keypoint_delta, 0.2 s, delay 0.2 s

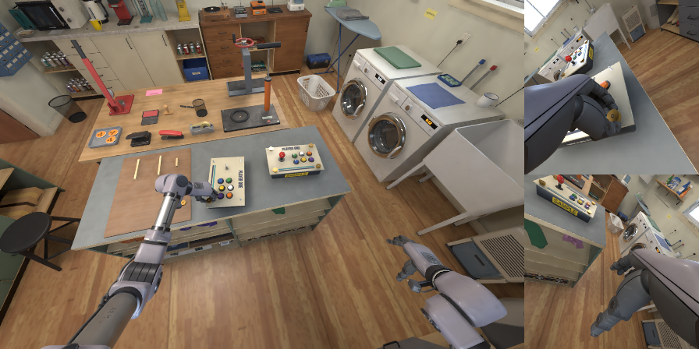R 459 661 81, 0 100 0, 20 0 98, 96, tips 15 -12 123, 26 105 124, 5 106 125, -16 106 122, -40 102 103. L -260 782 354, 0 100 0, -94 0 -33, 17, tips 14 -31 124, 22 -64 125, 5 -62 125, -12 -42 56, -28 -40 51. Base. Head 11 57. Camera 855, 0 84 54, 100 0 0

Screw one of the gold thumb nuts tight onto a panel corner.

R501500500 L501500501515501521485500477t504474490i499515495m500512494r500501500l500500500 B500500500 E499500
